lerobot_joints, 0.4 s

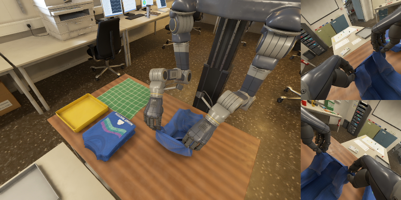R joints -63 16 57 106 7 -74 -12, 476 -42 953, 5 22 -97, 94 31 12, 0, tips 16 43 122, 21 58 125, 4 59 124, -13 55 122, -27 57 109. L joints 6 3 -14 114 9 -72 6, 462 103 953, 9 -21 -97, -99 12 -11, 0, tips 17 -44 122, 21 -57 125, 4 -55 125, -13 -51 122, -27 -53 109. Torso joints 668. Base. Camera 834 195 1514, -57 -46 -68, -63 77 1
{"right_j1.pos": -63.3, "right_j2.pos": 15.7, "right_j3.pos": 56.6, "right_j4.pos": 106.5, "right_j5.pos": 6.6, "right_j6.pos": -74.5, "right_j7.pos": -11.6, "right_grip.pos": 0, "right_thumb_x.pos": 15.8, "right_thumb_y.pos": 43.1, "right_thumb_z.pos": 122.0, "right_index_x.pos": 20.8, "right_index_y.pos": 58.3, "right_index_z.pos": 125.1, "right_middle_x.pos": 3.7, "right_middle_y.pos": 58.8, "right_middle_z.pos": 123.9, "right_ring_x.pos": -12.7, "right_ring_y.pos": 55.0, "right_ring_z.pos": 121.9, "right_little_x.pos": -27.5, "right_little_y.pos": 56.9, "right_little_z.pos": 109.3, "left_j1.pos": 5.8, "left_j2.pos": 3.0, "left_j3.pos": -14.4, "left_j4.pos": 113.5, "left_j5.pos": 8.9, "left_j6.pos": -72.2, "left_j7.pos": 5.5, "left_grip.pos": 0, "left_thumb_x.pos": 16.6, "left_thumb_y.pos": -43.7, "left_thumb_z.pos": 122.1, "left_index_x.pos": 21.1, "left_index_y.pos": -57.4, "left_index_z.pos": 125.3, "left_middle_x.pos": 4.2, "left_middle_y.pos": -54.9, "left_middle_z.pos": 124.7, "left_ring_x.pos": -12.8, "left_ring_y.pos": -51.4, "left_ring_z.pos": 121.9, "left_little_x.pos": -27.2, "left_little_y.pos": -53.4, "left_little_z.pos": 109.4, "t1.pos": 668.1, "forward.pos": 0.0, "left.pos": 0.0, "turn_left.pos": 0.0}

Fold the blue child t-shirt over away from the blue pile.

{"right_j1.pos": -70.0, "right_j2.pos": 4.4, "right_j3.pos": 56.2, "right_j4.pos": 115.1, "right_j5.pos": 10.2, "right_j6.pos": -72.6, "right_j7.pos": -1.3, "right_grip.pos": 0, "right_thumb_x.pos": 17.1, "right_thumb_y.pos": 52.9, "right_thumb_z.pos": 118.0, "right_index_x.pos": 20.3, "right_index_y.pos": 49.5, "right_index_z.pos": 122.0, "right_middle_x.pos": 3.9, "right_middle_y.pos": 56.9, "right_middle_z.pos": 123.1, "right_ring_x.pos": -12.7, "right_ring_y.pos": 54.9, "right_ring_z.pos": 121.9, "right_little_x.pos": -27.4, "right_little_y.pos": 56.8, "right_little_z.pos": 109.3, "left_j1.pos": 5.6, "left_j2.pos": -4.5, "left_j3.pos": -14.4, "left_j4.pos": 121.5, "left_j5.pos": 7.8, "left_j6.pos": -71.5, "left_j7.pos": 4.9, "left_grip.pos": 0, "left_thumb_x.pos": 16.5, "left_thumb_y.pos": -53.6, "left_thumb_z.pos": 118.0, "left_index_x.pos": 20.4, "left_index_y.pos": -48.6, "left_index_z.pos": 122.2, "left_middle_x.pos": 4.3, "left_middle_y.pos": -52.4, "left_middle_z.pos": 123.6, "left_ring_x.pos": -12.8, "left_ring_y.pos": -51.3, "left_ring_z.pos": 121.9, "left_little_x.pos": -27.1, "left_little_y.pos": -53.3, "left_little_z.pos": 109.4, "t1.pos": 668.2, "forward.pos": 0.1, "left.pos": 0.1, "turn_left.pos": 0.0}
